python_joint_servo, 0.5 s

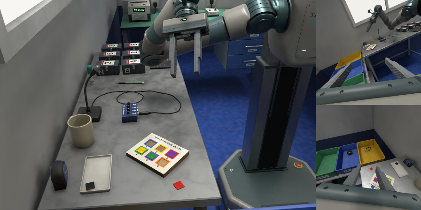R joints -27 65 75 139 -102 95 45, 402 -562 292, 75 -12 -65, -32 -92 -21, 56. L joints 45 28 -22 115 -77 78 -44, 526 24 254, -8 -95 -31, -96 15 -23, 128. Torso joints 686. Camera 1110 -669 615, -86 3 -52, 6 100 -4
right.servo_j([-0.470, 1.127, 1.312, 2.430, -1.779, 1.666, 0.794])
right.gripper.move(0.056)
left.servo_j([0.781, 0.485, -0.388, 2.001, -1.336, 1.364, -0.769])
left.gripper.move(0.128)
torso.move(0.686)

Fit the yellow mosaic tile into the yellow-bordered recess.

right.servo_j([-0.593, 1.020, 1.158, 2.354, -2.143, 1.621, 0.758])
right.gripper.move(0.032)
left.servo_j([0.782, 0.485, -0.388, 2.000, -1.336, 1.364, -0.768])
